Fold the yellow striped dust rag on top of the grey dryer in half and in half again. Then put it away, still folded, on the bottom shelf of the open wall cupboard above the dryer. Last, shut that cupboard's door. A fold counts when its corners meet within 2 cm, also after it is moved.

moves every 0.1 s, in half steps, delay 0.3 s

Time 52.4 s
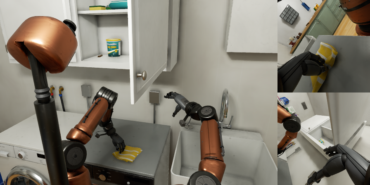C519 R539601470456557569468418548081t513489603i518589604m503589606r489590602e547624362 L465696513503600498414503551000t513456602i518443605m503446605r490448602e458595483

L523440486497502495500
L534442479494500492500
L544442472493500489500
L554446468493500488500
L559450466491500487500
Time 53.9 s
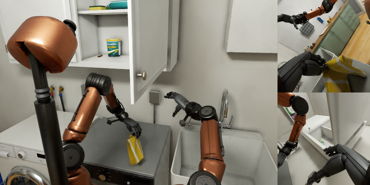C519 R539601470456557569468418548081t513489603i518589604m503589606r489590602e547624362 L493660496524596486417528549000t514455602i518443605m503447605r490449602e454571465

hold
hold
hold
hold
hold
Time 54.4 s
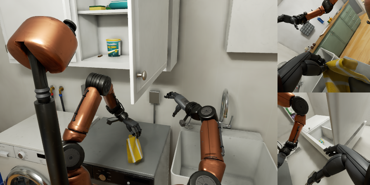C519 R539601470456557569468418548081t513489603i518589604m503589606r489590602e547624362 L493660496524596486417528549000t514455602i518443605m503447605r490449602e454571465

hold
hold
hold
hold
hold
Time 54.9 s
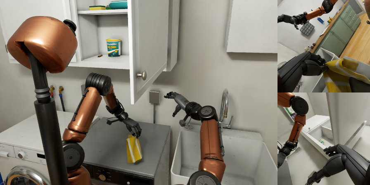C519 R539601470456557569468418548081t513489603i518589604m503589606r489590602e547624362 L493660496524596486417528549000t514455602i518443605m503447605r490449602e454571465

hold
hold
hold
hold
hold
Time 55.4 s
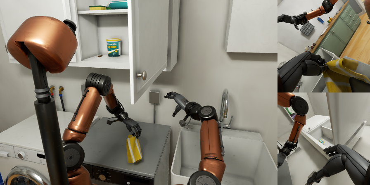C519 R539601470456557569468418548081t513489603i518589604m503589606r489590602e547624362 L493660496524596486417528549000t514455602i518443605m503447605r490449602e454571465

L493502504496500493500
L484504510492500485500
L476508516488500478500
L469510518485500474500
L462514522487500479500
L457518525493500489500
L455520526
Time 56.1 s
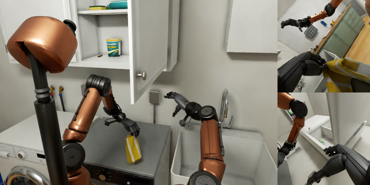C519 R539601470456557569468418548081t513489603i518589604m503589606r489590602e547624362 L490660498533592480421539547000t514455602i518443605m503447605r490449602e453575470

L455522526
L453524525
L452524527501500502500
L452524527
L454522528501500502500
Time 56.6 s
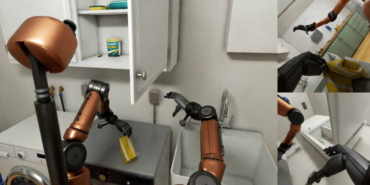C519 R539601470456557569468418548081t513489603i518589604m503589606r489590602e547624362 L479665505542587475425549544000t514455602i518443605m503447605r490449602e450584479

L454522528
L455522526502500501500
L463520520502500501500
L473514515501500502500e479508508
L487508509e482498503
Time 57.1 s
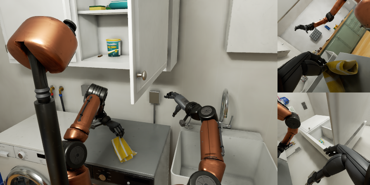C519 R539601470456557569468418548081t513489603i518589604m503589606r489590602e547624362 L466670512541588475424548544000t514455602i518443605m503447605r490449602e446592486

hold
hold
L501502498
hold
hold
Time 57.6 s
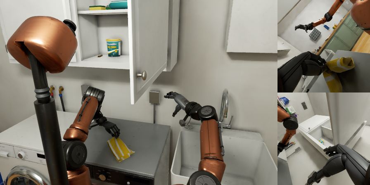C519 R539601470456557569468418548081t513489603i518589604m503589606r489590602e547624362 L460673516540588476424547545000t514455602i518443605m503447605r490449602e442596488

hold
L494504500508502500500
L487506500516502503500
L481508501525502506500
L477512501532500505500
L475512501536500507500
L475512501536502507500
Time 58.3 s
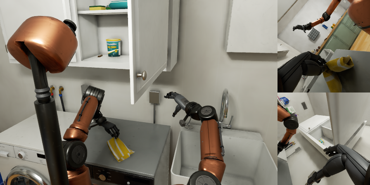C519 R539601470456558569468418548081t513489603i518589604m503589606r489590602e547624362 L459674516539590481424544548000t514455602i518443605m503447605r490449602e441594488

L473514500536502507500
L475516501536502507500
L475514501536502507500
L472514502533502508500
L470518503525502508500
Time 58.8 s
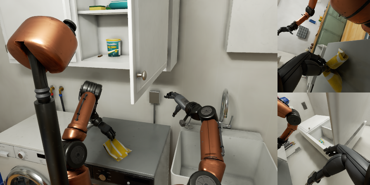C519 R539601470456557569468418548081t513489603i518589604m503589606r489590602e547624362 L452677517534593510423522559000t514455602i518443605m503447605r490449602e440586483

L467522505515500505500
L461526505505500504500
L457530504499500504500
L457530504494500505500
L456530506494500505500
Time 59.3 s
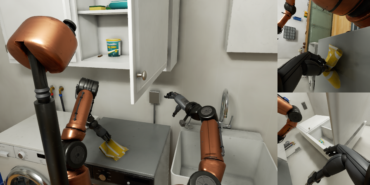C519 R539601470456557569468418548081t513489603i518589604m503589606r489590602e547624362 L444681519529589534423501564000t514455602i518443605m503447605r490449602e437582480

L456530506495500503500
L459528504495500503500
L467524505495500503500
L476518503
L487510500
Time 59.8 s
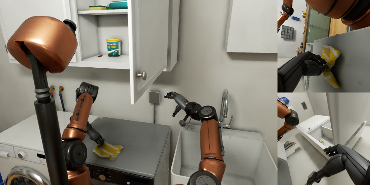C519 R539601470456557569468418548081t513489603i518589604m503589606r489590602e547624362 L433689520526592531423501564000t514455602i518443605m503448605r490449602e434590486

hold
hold
L499504502487496509500
L499506504474494515500
L500508506470494516500
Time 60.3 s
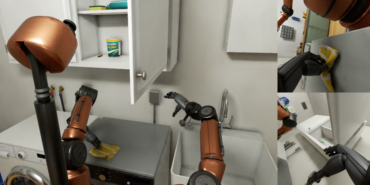C519 R539601470456558569468418548081t513489603i518589604m503589606r489590602e547624362 L427692521525592529423501564000t514455602i518443605m503448605r490449602e432594489

L500508506470494516500
L498508506470494516500
L501508504471494514500t500493497
L499506502483496509500t499503501i500501500m500498500r500495501
L499504502494500505500t499522504i500493501m500489501r500489501
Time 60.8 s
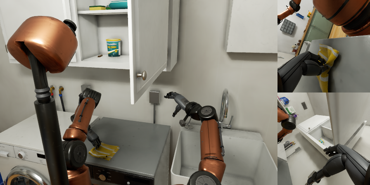C519 R539601470456558569468418548081t513489603i518589604m503589606r489590602e547624362 L427693521513599510420505560000t514455602i518443605m503448605r490449602e436599491

Lt499531503i500487501m500484501r500485500
Lt499531501i500488500m500485500
Lr500491499
hold
hold
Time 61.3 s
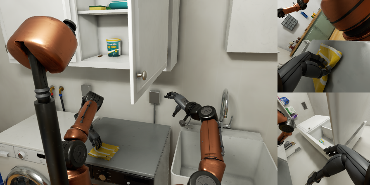C519 R539601470456557569468418548081t513489603i518589604m503589606r489590602e547624362 L426694521505600496418507557023t513472606i518436606m503438606r490438603e438604492

hold
Lr500499500
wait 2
L499490498t500502500i500498500m500498500r500498500
L499478498
L500462500
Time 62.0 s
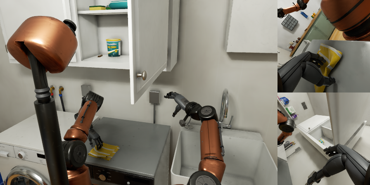C519 R539601470456557569468418548081t513489603i518589604m503589606r489590602e547624362 L426694521505600496418507557050t512492605i518430605m503429605r490429602e438604492

L500454500
L504452499500498500500
L513456500500494500500
L521468500500482500500
L525484499499470502500
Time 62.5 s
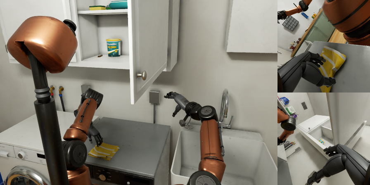C519 R539601470456557569468418548081t513489603i518589604m503589606r489590602e547624362 L426687521505600496418507557053t512493605i518428605m503427605r490427602e438599490

L530496499499464502500
L536502498499462502500
L537502501499462502500
L537504501501462502500
L537504501501462502500e520472475
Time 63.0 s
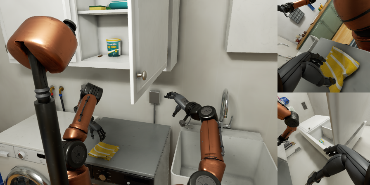C519 R539601470456557569468418548081t513489603i518589604m503589606r489590602e547624362 L432679521505600497408505540053t512493605i518428605m503427605r490427602e440590486

L538504499499462502500
L538504499500464500500
L538504499502464501500
L537504501501462502500
L535506500499464502500
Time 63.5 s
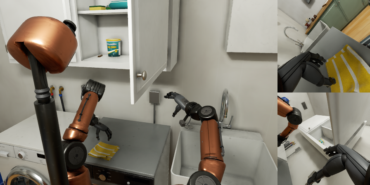C519 R539601470456558569468418548081t513489603i518589604m503589606r489590602e547624362 L443680521503600499400503504053t512493605i518428605m503427605r490427602e444584480

L525520499499474502500
L517532499501486502500
L508532500500494500500
L502526501500498500500
L500514500
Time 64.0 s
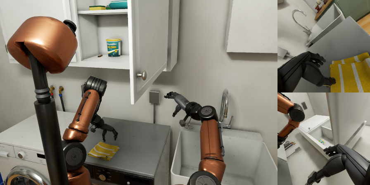C519 R539601470456557569468418548081t513489603i518589604m503589606r489590602e547624362 L452681521501600500404501473053t512493605i518428605m503427605r490427602e448579475

hold
hold
L501504498502492501500t501507500i500494500m500494500r500494500
L504504495503484503500i500493500r500493500
L507504492505476506500t500505500
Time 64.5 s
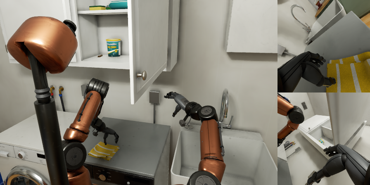C519 R539601470456557569468418548081t513489603i518589604m503589606r489590602e547624362 L453687521501600500405500470053t512493605i518428605m503427605r490427602e450582477

L507506490506468506500
L506506487508466507500e513474471
L507506485508466507500
L508506488506464506500
L508508488506464508500
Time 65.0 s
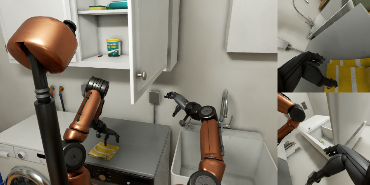C519 R539601470456557569468418548081t513489603i518589604m503589606r489590602e547624362 L454687520497600503411499454066t513500605i518421605m503422605r489421602e451578474

L508508488506466508500
L508508488506466508500
L508508488506464506500
L506506487508464507500
L508506488508466509500
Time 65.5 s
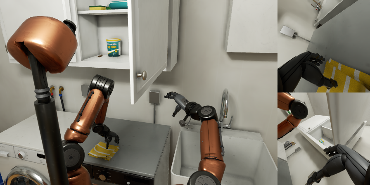C519 R539601470456558569468418548081t513489603i518589604m503589606r489590602e547624362 L456688517488599507431497427066t512500605i518421605m503421605r489420602e459575467

L508506488506466508500
L507506492506472506500
L506504495505480504500
hold
L500502500
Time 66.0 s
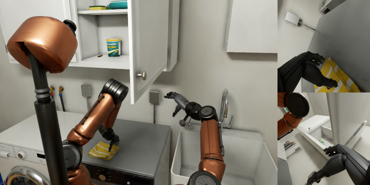C519 R539601470456557569468418548081t513489603i518589604m503589606r489590602e547624362 L457689514478597508459498409066t512500605i518421605m503421605r489420602e475579457

L498504499500500500500
hold
L501506498
L505518497502498501500
L510532495502496499500
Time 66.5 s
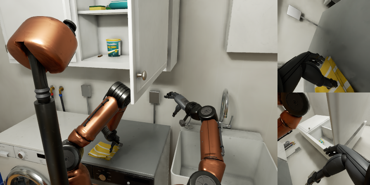C519 R539601470456558569468418548081t513489603i518589604m503589606r489590602e547624362 L458689513476597508467500406066t512500605i518421605m503421605r489420602e480581453

L507534498
L499528502
L496520501
L498512499
hold
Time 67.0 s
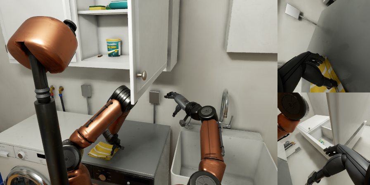C519 R539601470456557569468418548081t513489603i518589604m503589606r489590602e547624362 L459695512476597509469501405066t512500605i518421605m503421605r489420602e484586454

Lt501500500
hold
L496508499
Li500501500
L496508499499500502500
hold
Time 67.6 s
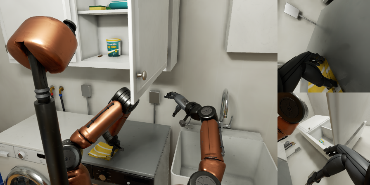C519 R539601470456557569468418548081t513489603i518589604m503589606r489590602e547624362 L459696512477597509469502405066t512500605i517421605m503421605r489420602e485588455

L498508499t502503500i501497500m500497500r500497500
L498508501t502504499
L498506506t502507499i501494500m500494500r500495500
L500506506t502509499i501493499r500496500
L500508506t501508499i501493499
hold
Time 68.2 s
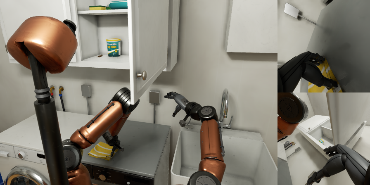C519 R539601470456557569468418548081t513489603i518589604m503589606r489590602e547624362 L459696513476597509469501405068t512501605i518420605m503419605r489418602e485588455

Li500497499
L498506499m501499500
Lt501503499i500499500
hold
Li500501500m500499500
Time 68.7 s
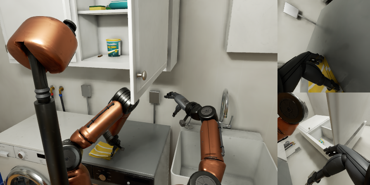C519 R539601470456557569468418548081t513489603i518589604m503589606r489590602e547624362 L459697514476597509469501405080t513508604i518413605m503415605r489414602e485588455

L500502500t501502499i500502500
L498498499t501501499m500498500
L498492499t501500499i500502501
L498482499t500498501m500499500
L498476501502502501500t499491502i500507501m500505500r500506500
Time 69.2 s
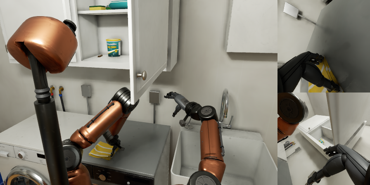C519 R539601470456557569468418548081t513489603i518589604m503589606r489590602e547624362 L459696514476597509469501405080t513509603i518413604m503415605r489414602e485588455

L499480504504510507500t499490501i500506500
L500488506507520517500m500505500r500506500
L500494506513526521500t500497500i500503500m500505500
L498498508513526521500t500497500m500502500r500502500
L498498508509522517500t500499500m500503500
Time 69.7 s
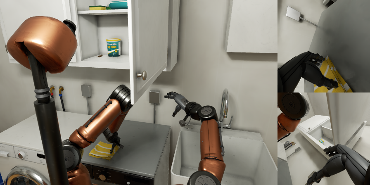C519 R539601470456557569468418548081t513489603i518589604m503589606r489590602e547624362 L459691515473595512464502407069t513500604i518420605m503418605r489420602e483584453

L498500506507516512500
L499502502504508507500t500501500
hold
hold
hold
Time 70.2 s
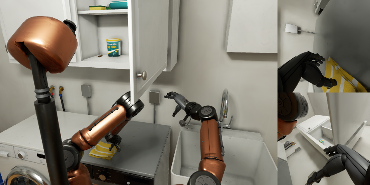C519 R539601470456558569468418548081t513489603i518589604m503589606r489590602e547624362 L458690517462589527446502416063t513498604i518422606m503422605r489422602e491591449

L502508499
L510522495
L510530495
L500532500
L493524504
L493514504
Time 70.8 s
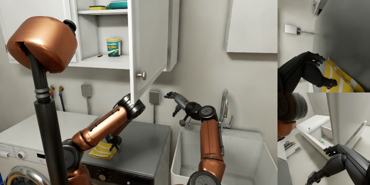C519 R539601470456557569468418548081t513489603i518589604m503589606r489590602e547624362 L459692516462588527446502416063t513498604i518422606m503422605r489422602e493593448

L495508503t500501500
L498508501
hold
Li500500499
L498506499
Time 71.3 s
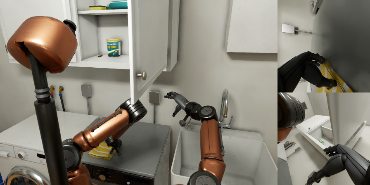C519 R539601470456557569468418548081t513489603i518589604m503589606r489590602e547624362 L458696517462588527446502416064t512499604i518422606m503422605r489422602e494598450

hold
Lt502500501
Lt503500501
L498506499498500499500
L498508499498498501500i501500501
Lt504500500
L498506499
Lt503501500i500501500r500503500
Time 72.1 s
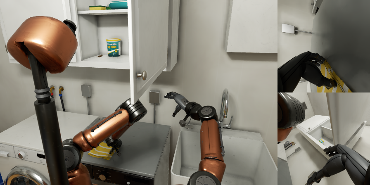C519 R539601470456557569468418548081t513489603i518589604m503589606r489590602e547624362 L458696517461588526446501416064t511499605i517422605m503422605r489422602e494597450

Lt502495500i500505500m500502500r500506500
Lt501490500i500507500m500504500
Lt501489500i500507500m500504500r500504500
Lt502493500i500506500m500504500r500504500
Lt502497500i501503500m500502500r500502500
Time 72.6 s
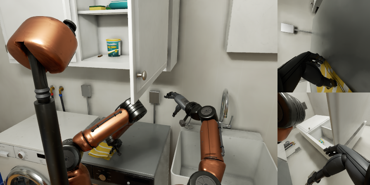C519 R539601470456557569468418548081t513489603i518589604m503589606r489590602e547624362 L458696517461588526447501416061t511498605i517424605m503424605r490426602e494597450

L497508497t502504500i501498500m500497500r500496501
L495508494t502512500i501490500m500490500r500489500
L494506492t502514500i501489500m500489500r500488500
Lt503513500i501490500m500493500r500491500
Lt503509499i501493500
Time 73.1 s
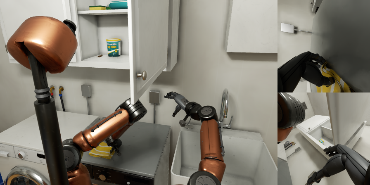C519 R539601470456557569468418548081t513489603i518589604m503589606r489590602e547624362 L458696517461588526447501415053t511492605i517427605m503425605r490427603e494597450

L499506498t503506499r500498500
Lt504504499
Lt502498501i501502500m500501500r500505500
Lt502490502i500506501m500503500
Lt502484503i500509502m500504500
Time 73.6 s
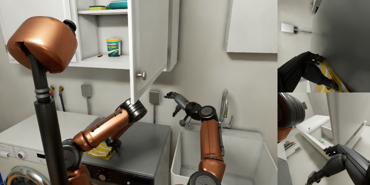C519 R539601470456557569468418548081t513489603i518589604m503589606r489590602e547624362 L458697516461588526447501415078t511507604i517414605m503417605r489416603e494597450

Lm500504500r500502500
Lt502492501i501505501m500502500
Lt502500500i501501500m500499500
Lt503503499i501499499r500501500
Lt503504499
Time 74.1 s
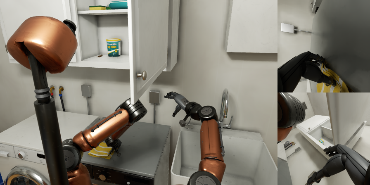C519 R539601470456557569468418548081t513489603i518589604m503589606r489590602e547624362 L458696516461588526447501415062t510496606i517420607m503421605r490421603e494597450

L500502500t503505499i501498499r500501500
L500496500i501499500r500502500
L498490499m500501500
L496480499
L498472499t500504499i500497499m500497500r500492500
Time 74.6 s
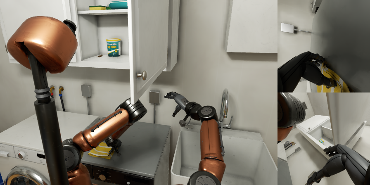C519 R539601470456557569468418548081t513489603i518589604m503589606r489590602e547624362 L458696516461588526447501415067t511500605i517419606m503420605r490422603e494597450

L500474500m500496500
L500484500i500498500
hold
Lt500501500
Lt500497500i500502500m500502500r500501500
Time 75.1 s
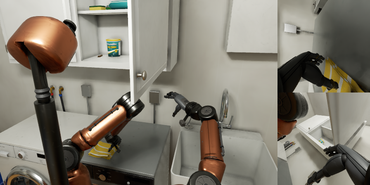C519 R539601470456557569468418548081t513489603i518589604m503589606r489590602e547624362 L457690516461588526447501415074t512504604i518416605m503417605r490417603e491591448

L498502501497504497500t500494500i500511500m500511500r500511500
L496500505494508494500t500494500
L493498510490514491500t500494500i500503500m500505500r500503499
L490498512487522488500t500497500r500503500
L488496513485524487500t500494501i500502500m500501500r500502500
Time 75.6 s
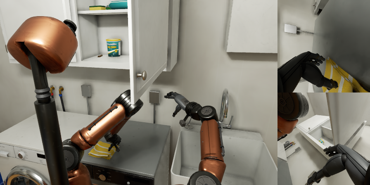C519 R539601470456557569468418548081t513489603i518589604m503589606r489590602e547624362 L457689516462589525445500417064t513500604i518423606m503423605r490422603e489589449

L487496515484524485500t500497500i500503500
L490496514484524485500
L489496515484524485500t500496500m500502500
L489496515484526485500t500501500m500501500
L489494515485526487500t500501500e437492527
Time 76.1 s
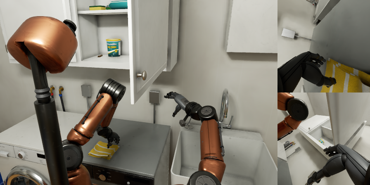C519 R539601470456557569468418548081t513489603i518589604m503589606r489590602e547624362 L455688519478596519429497429054t513494605i518427606m503427605r490427602e470579463

L490496514485524487500e456502522
L490498512483524487500e466510523
L491498510485522487500
L491500508488516490500
L495502503494510494500
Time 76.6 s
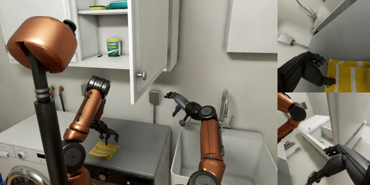C519 R539601470456557569468418548081t513489603i518589604m503589606r489590602e547624362 L453687523494600507415499448054t513494605i518427606m504428605r490427602e452577472

hold
L500502500
hold
hold
L497510497
L494520494
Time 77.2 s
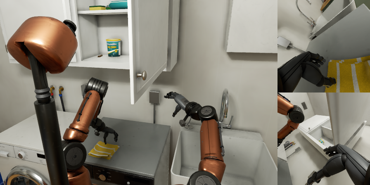C519 R539601470456557569468418548081t513489603i518589604m503589606r489590602e547624362 L452686524501600500410501457054t513494605i518427606m504428605r490427602e449581477

L495530494
L498538499
L500540500
L498538499
L500526500
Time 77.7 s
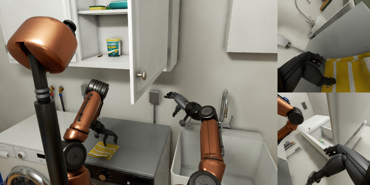C519 R539601470456557569468418548081t513489603i518589604m503589606r489590602e547624362 L451691523501600500410501457054t513494605i518427606m504428605r490427602e449583478

L500514500
L500512500m500499500
L500510500i500500499
hold
hold
